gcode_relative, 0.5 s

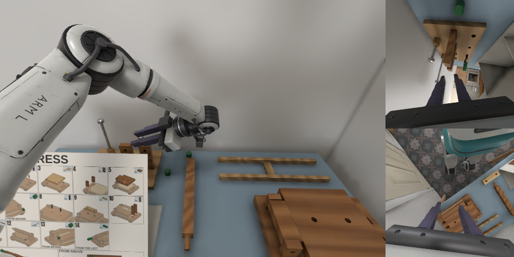R 331 -196 329, 0 0 -100, 32 95 0, 56. L 479 426 169, -22 88 -42, -87 -38 -33, 28. Base. Camera 148 41 531, 73 38 -56, 47 -89 0

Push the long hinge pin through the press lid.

T2 G91 G1 X11.0 Y123.6 Z-2.9 A7.6 B19.3 C5.2 S28.1
